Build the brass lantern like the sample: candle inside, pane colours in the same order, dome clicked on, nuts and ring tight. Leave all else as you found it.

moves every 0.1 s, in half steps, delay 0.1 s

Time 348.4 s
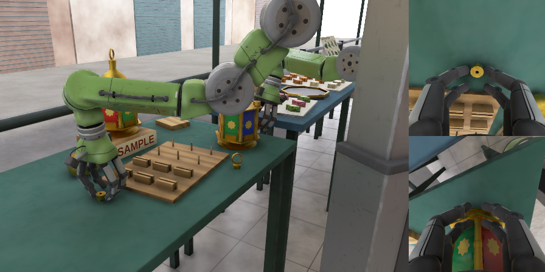C519 R547591540470593480556500417016t519484646i518516647m482516647r482484647e607528488 L440598435505599511408500540025t519520647i518479646m482479646r482521646e514533423

Lt500495500i500504500m500504500
Lt499500500i500499500m500504500r500496500
Li500499500m500504500r500496500
Lm500504500
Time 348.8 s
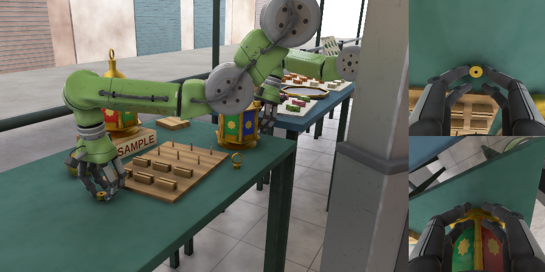C519 R547591540470593480556500417016t519484646i518516647m482516647r482484647e607528488 L440598435505599511409500540020t519516647i518480646m482483646r482517646e514533423

Lm500504500r500496500
Lm500504500r500496500
Lm500504500r500496500
Lm500505500r500496500
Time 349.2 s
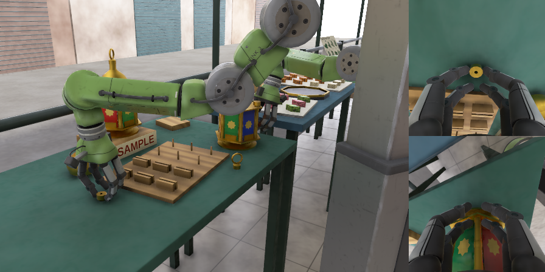C519 R547591540470593480556500417016t519484646i518516647m482516647r482484647e607528488 L440598435505599511409500540022t518517647i518479646m482488646r482512646e514533423

Lm500505500r500496500
Lt501500500m500505500r500496500
Lm500504500r500496500
Lt500498500i500501500m500501500r500499500
